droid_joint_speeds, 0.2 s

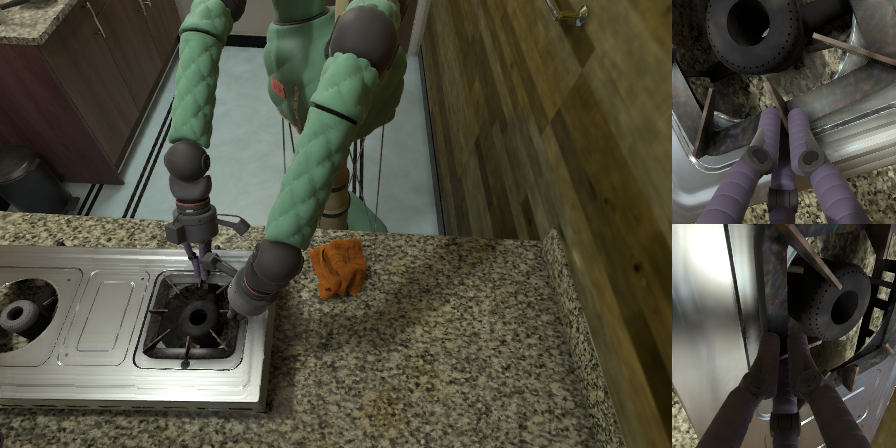R joints -36 87 5 41 -14 31 51, 636 364 1056, 31 39 -86, 6 90 43, 8. L joints 36 48 7 67 13 39 94, 624 485 1056, 34 -26 -91, -61 -80 0, 8. Torso joints 455. Camera 664 828 1817, -36 -43 -83, -79 61 3

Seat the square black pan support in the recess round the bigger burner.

[0.00, 0.01, 0.00, -0.01, 0.00, 0.00, 0.00, 0.81, 0.00, 0.00, 0.00, 0.00, 0.00, 0.00, 0.00, 0.81, 0.000]
